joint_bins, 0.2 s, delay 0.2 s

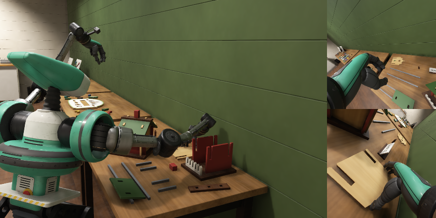R joints 82 47 -38 42 90 -85 -73, 653 -439 12, 5 0 -100, 53 85 2, 96, tips 15 -19 120, 21 117 118, 4 113 124, -12 107 121, -28 104 103. L joints 126 12 -38 67 46 -109 42, 598 84 479, 24 -17 -96, -97 -8 -23, 28, tips 15 -25 124, 24 -68 125, 6 -68 125, -10 -40 66, -22 -39 59. Torso joints 133. Base. Camera -761 -781 576, 92 33 -23, 34 -94 2

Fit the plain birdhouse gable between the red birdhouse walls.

118 140 130 158 125 140 137 255 128 128 128 128 128 128 128 128 128 128 128 128 128 128 128 128 128 128 128 128 128 128 74 128 128 128 128 128 128 128 128 128 128 128 128 128 128 128 128 128 128 128
